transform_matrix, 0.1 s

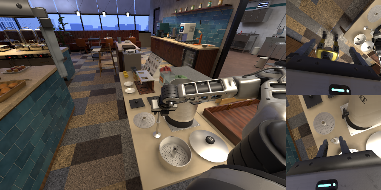R 400 -407 202, 42 -28 -86, -55 -84 0, 36. L 341 -2 532, 0 0 -100, 0 -100 0, 110. Base. Camera 109 -56 597, 65 -53 -54, -63 -78 0
right matrix: 0.720 -0.549 0.424 0.400 -0.472 -0.836 -0.280 -0.407 0.508 0.001 -0.861 0.202; gripper: 0.036
left matrix: 1.000 0.001 0.001 0.341 0.001 -1.000 -0.001 -0.002 0.001 0.001 -1.000 0.532; gripper: 0.110
base: 0.000 0.000 0.000

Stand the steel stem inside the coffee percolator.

right matrix: 0.736 -0.549 0.396 0.403 -0.480 -0.836 -0.267 -0.409 0.477 0.007 -0.879 0.202
left matrix: 1.000 0.001 0.001 0.342 0.001 -1.000 -0.001 -0.002 0.001 0.001 -1.000 0.532
